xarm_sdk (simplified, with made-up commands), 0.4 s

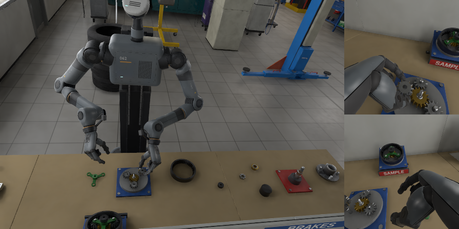R 493 -139 129, 15 59 -79, 93 -36 -9, 28, tips 17 16 123, 26 77 125, 6 43 75, -13 40 67. L 533 55 78, 30 -53 -79, -81 -58 8, 18, tips 16 -23 123, 26 -69 124, 6 -45 64, -14 -43 57. Base. Camera 1276 1 1034, -77 16 -62, 10 99 13
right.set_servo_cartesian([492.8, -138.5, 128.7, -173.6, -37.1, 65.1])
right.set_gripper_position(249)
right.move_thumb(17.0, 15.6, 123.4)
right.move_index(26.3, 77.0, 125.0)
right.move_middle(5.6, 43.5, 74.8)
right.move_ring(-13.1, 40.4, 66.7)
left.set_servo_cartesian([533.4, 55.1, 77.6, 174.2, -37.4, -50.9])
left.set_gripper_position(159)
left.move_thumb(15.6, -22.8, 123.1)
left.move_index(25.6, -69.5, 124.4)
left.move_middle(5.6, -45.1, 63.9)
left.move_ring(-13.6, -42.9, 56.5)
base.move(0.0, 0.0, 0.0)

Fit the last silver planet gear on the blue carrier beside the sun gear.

right.set_servo_cartesian([474.5, -193.0, 120.4, -173.5, -38.1, 78.7])
right.set_gripper_position(252)
right.move_thumb(16.9, 15.9, 123.4)
right.move_index(26.7, 77.7, 125.0)
right.move_middle(5.6, 44.0, 74.2)
right.move_ring(-13.2, 40.5, 66.7)
left.set_servo_cartesian([522.8, 49.0, 72.3, 174.0, -37.3, -51.0])
left.set_gripper_position(31)
left.move_thumb(18.6, -36.5, 120.0)
left.move_index(24.6, -56.0, 120.6)
left.move_middle(5.6, -45.1, 63.8)
left.move_ring(-13.4, -42.2, 57.0)
